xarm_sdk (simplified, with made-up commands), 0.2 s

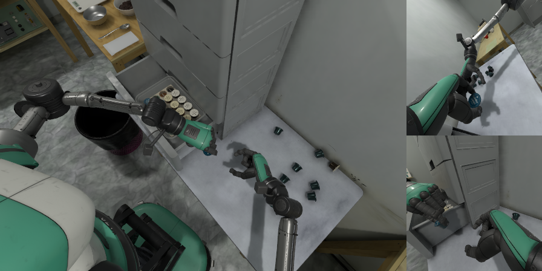R 481 -131 135, -18 74 -65, 94 33 11, 26, tips 15 18 124, 15 76 125, 7 43 74, -10 40 66, -21 39 60. L 453 -44 171, 24 -27 -93, -14 94 -31, 14, tips 15 -26 124, 16 -65 125, 6 -45 62, -10 -43 56, -22 -42 51. Base. Camera 235 -205 850, 33 28 -90, 60 -80 -3
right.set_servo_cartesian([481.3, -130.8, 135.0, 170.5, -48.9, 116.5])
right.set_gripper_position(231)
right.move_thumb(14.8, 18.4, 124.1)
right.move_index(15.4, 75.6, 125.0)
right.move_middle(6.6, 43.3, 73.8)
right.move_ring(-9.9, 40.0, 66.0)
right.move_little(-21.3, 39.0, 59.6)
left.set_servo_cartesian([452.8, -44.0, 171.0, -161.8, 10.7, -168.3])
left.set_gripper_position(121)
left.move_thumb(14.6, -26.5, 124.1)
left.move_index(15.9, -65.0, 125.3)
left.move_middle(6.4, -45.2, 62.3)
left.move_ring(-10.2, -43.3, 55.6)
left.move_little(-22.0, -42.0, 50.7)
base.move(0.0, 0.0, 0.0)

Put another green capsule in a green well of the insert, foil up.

right.set_servo_cartesian([492.7, -145.2, 130.2, 176.0, -47.2, 103.5])
right.set_gripper_position(233)
right.move_thumb(14.9, 18.1, 124.1)
right.move_index(15.4, 75.7, 125.0)
right.move_middle(6.7, 43.3, 73.9)
right.move_ring(-9.9, 39.9, 66.0)
right.move_little(-20.7, 39.4, 59.8)
left.set_servo_cartesian([460.3, -17.7, 183.5, -162.7, 8.3, -166.5])
left.set_gripper_position(0)
left.move_thumb(15.6, -37.4, 121.3)
left.move_index(16.3, -55.9, 122.6)
left.move_middle(6.4, -44.4, 63.1)
left.move_ring(-10.3, -43.6, 55.4)
left.move_little(-21.3, -41.2, 51.4)
base.move(0.2, 0.2, 0.0)
